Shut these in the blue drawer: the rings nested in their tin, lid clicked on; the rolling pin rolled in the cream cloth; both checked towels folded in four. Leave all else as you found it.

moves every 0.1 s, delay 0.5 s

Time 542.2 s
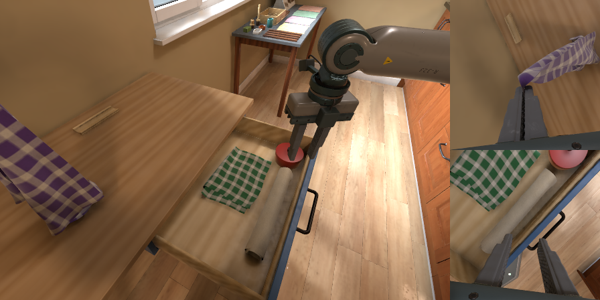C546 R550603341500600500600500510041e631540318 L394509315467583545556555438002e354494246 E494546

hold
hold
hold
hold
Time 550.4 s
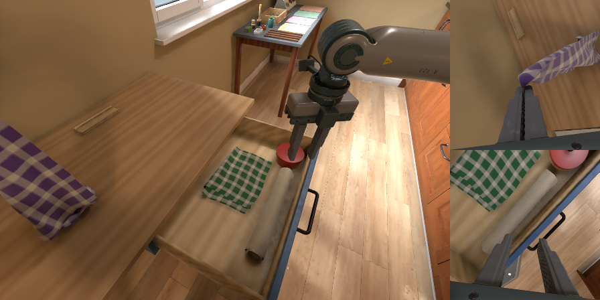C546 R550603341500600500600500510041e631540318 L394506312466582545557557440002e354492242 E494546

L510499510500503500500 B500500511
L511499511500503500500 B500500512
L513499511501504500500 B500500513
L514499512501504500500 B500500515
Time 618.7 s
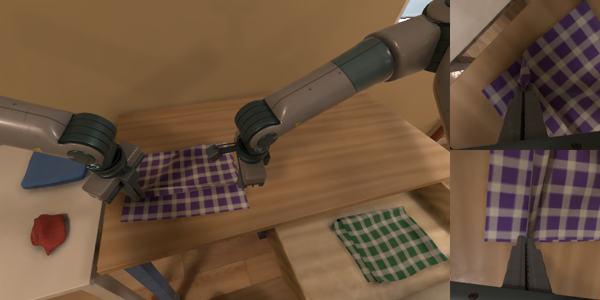C546 R513630338495598520487480597002e592528338 L440630328495598519539484591002e366530302 E494546

Le497512500
L501500497500501501500
hold
hold
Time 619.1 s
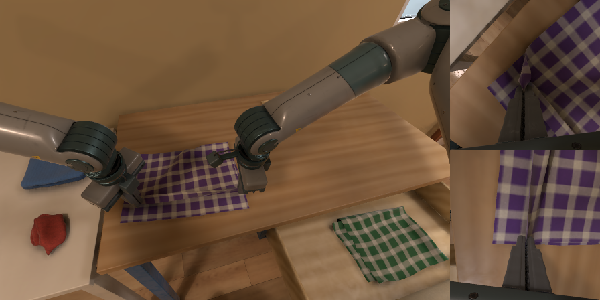C546 R513632335496598517486482597002e591529339 L440632324496598517542486590002e366533302 E494546

hold
hold
hold
hold
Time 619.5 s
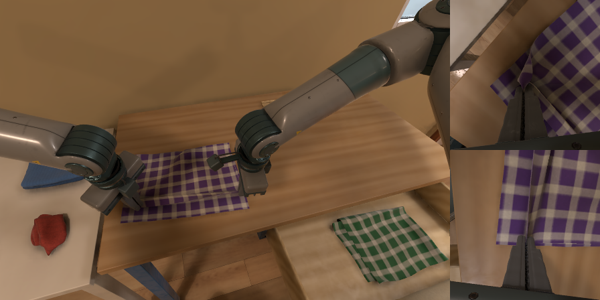C546 R513633334496598517486482597002e591529339 L441633323496599517543487589002e365536303 E494546

R501498500 L500498501
R500496501 L499495503
R500491503 L499491506500499500500
R499487506 L498487508
R499482509501501500500 L498482512501499500500
R499478512 L497478515
R498474516 L497473519
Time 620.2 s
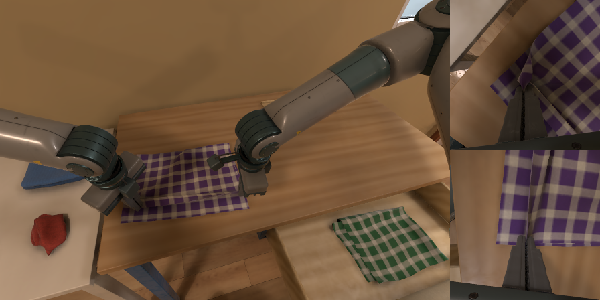C546 R513632334496598517486482597002e591529339 L440632324496598517543487589002e365536303 E494546

R497470518501501500500 L496470522e499481493
R497469520 L496468524501499501500e502480495
R497468521 L495468525e502481495
R497468521500501501500 L496468526e502482496
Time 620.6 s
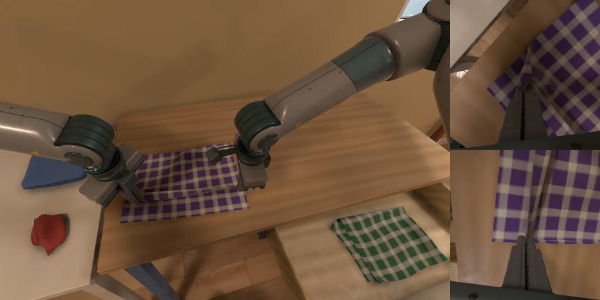C546 R513627337496598518486482597002e592526338 L440627327496598517543486589002e364533301 E494546

R497469522501502501500 L496469526501499500500
R497469522e502484493 L496469527
R497469523 L496469527501499500500
R497469524501501500500 L495469527501499501500
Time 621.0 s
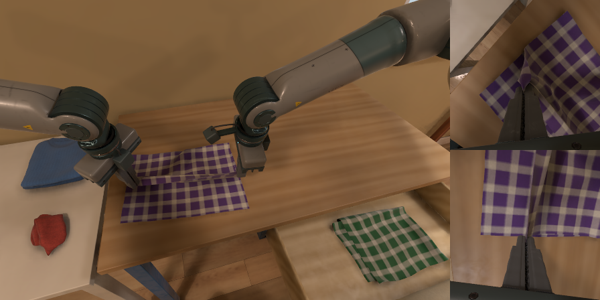C546 R512618343496598518487481597002e593520335 L439618335496598518542486590002e364527299 E494546

R497471524 L495470528501499501500
R497471525501501500500 L495471529501499501500
R497472525501501500500 L496472529
R497472526501502500500 L495472529501498500500
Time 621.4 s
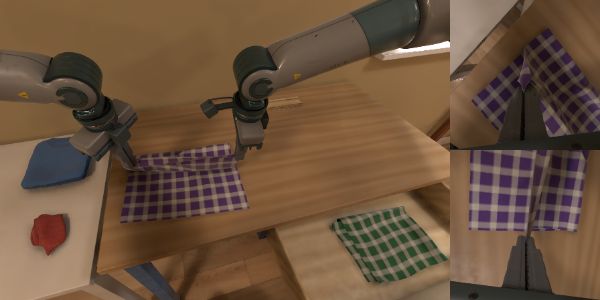C546 R510608351495598519489481597002e594515333 L437608344496598518541485590002e365522297 E494546

R496473527 L495473529e510490505
R496474528 L495474531
R496475529501501500500 L495475532502499501500
R496478531e489496502 L495478534
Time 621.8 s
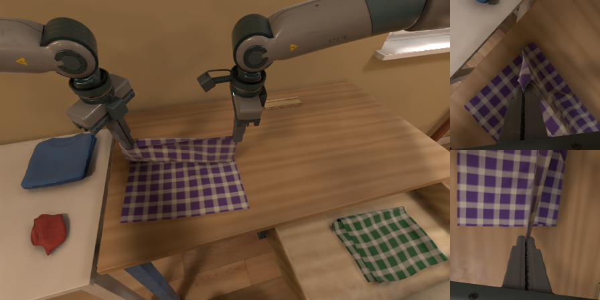C546 R509598359495598519490480597002e594512332 L436599353495598519540485590002e367519298 E494546

R496481533502501500500e488498503 L495481534
R496485535e486501505 L495485535501499501500
R496489536502501500500e485505507 L494489536
R497493535e484506508 L495492535
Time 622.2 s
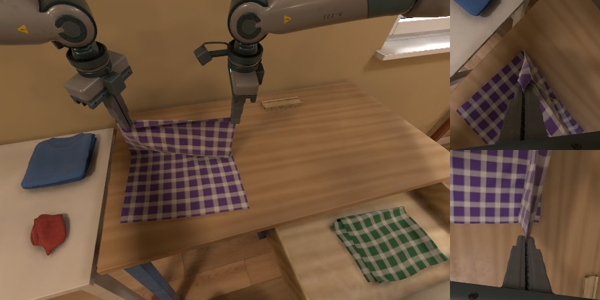C546 R507590368495598520491480598002e592510331 L434590364496598519539484591002e370516299 E494546

R497496533501502500500 L495495533502499501500
R498497527 L496497527
R498499522 L497498522
R499499515502501500500 L497499515501499500500
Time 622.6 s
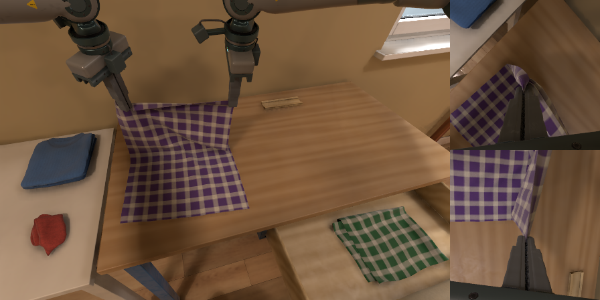C546 R506585379495598521492479597002e588510333 L433585375495598520539484591002e374515303 E494546

R500499510 L498499510
R500499505
L500499502501499501500
R501500500
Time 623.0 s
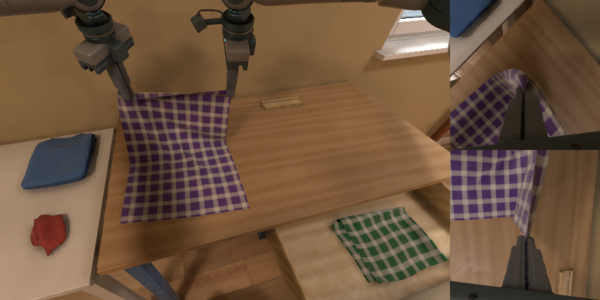C546 R505584389495598521494479598002e584512334 L431584385495598521538483591002e378515306 E494546

hold
hold
hold
hold
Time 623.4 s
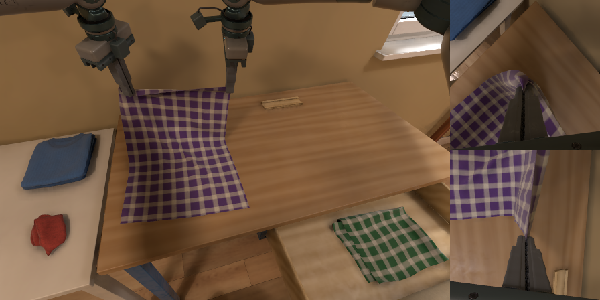C546 R504584391494597522494478597002e583512335 L431584387495598521537482591002e379516308 E494546

hold
hold
hold
R501500498 L499500498
R501501497 L500501497
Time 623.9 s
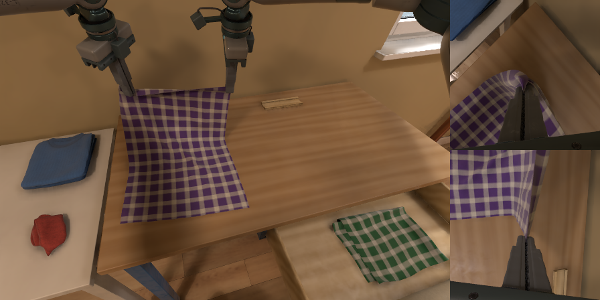C546 R504584392495597522494478597002e583512335 L431584388495598522537482591002e380516308 E494546

R502503495 L500503494
R502505493 L501505492500500500500
R503507489499500500500 L501507489
R503509486 L502508486
R504511483 L502510483499501501500
R505513481 L503513481
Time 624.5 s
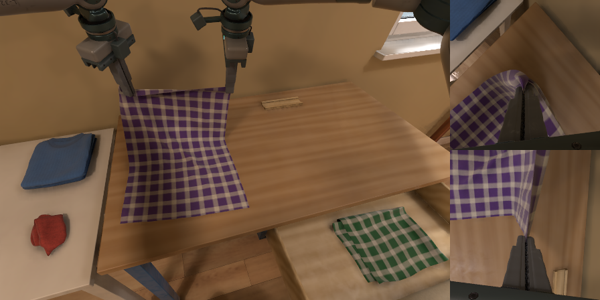C546 R504584391495597522494478597002e583512335 L431584387495598522537482591002e379516308 E494546

R505515479 L503515478
R505516477 L503516477
R505517476 L503517476
R505518476e506503499 L503517476499500500500
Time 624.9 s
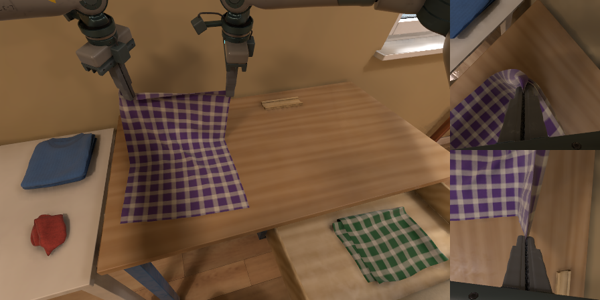C546 R505586388494597521494478597002e585513335 L432587384495598522537482591002e377517306 E494546

R505518476499501499500 L503518476499501500500e493505496
R505518476 L504518476
R505518476 L503519476
R505519476499500499500 L503519476
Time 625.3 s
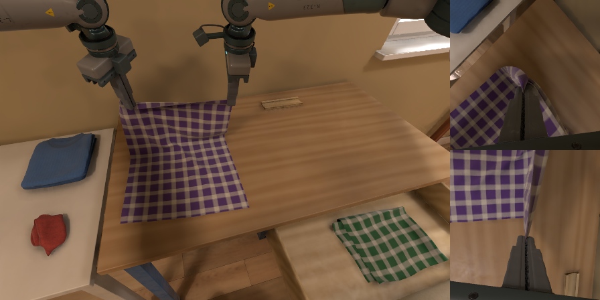C546 R506591382494597522494478597002e588514334 L433591378495598521538483591002e374518305 E494546

R505519476 L503519476499500500500
R505519477 L504519476
R505519477499500500500 L503519477499501500500
R505519477 L503519477
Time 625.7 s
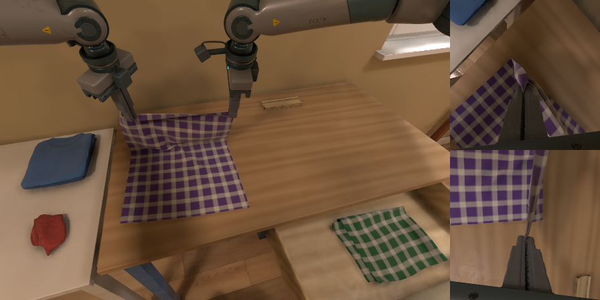C546 R507596376495598521494479598002e589514334 L434596372495598520539483590002e372519303 E494546

R505520477 L503519477
R505520477 L503520477499501501500
R505520477 L503520477
R505520477499500499500e499507503 L503520477e498507501
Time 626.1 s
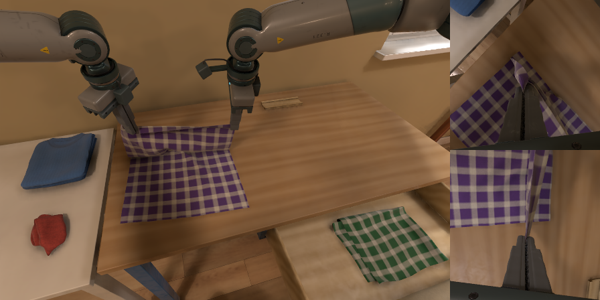C546 R508603368495598520494479598002e592516334 L435603364495598520539483590002e369522302 E494546

R505521478e499507503 L504520477499500500500e498507501
R504521478e498508503 L503520478e498508502
R504521478e499510504 L503521478499500500500e498510502
R504521478e499511504 L503521478499501500500e498511502
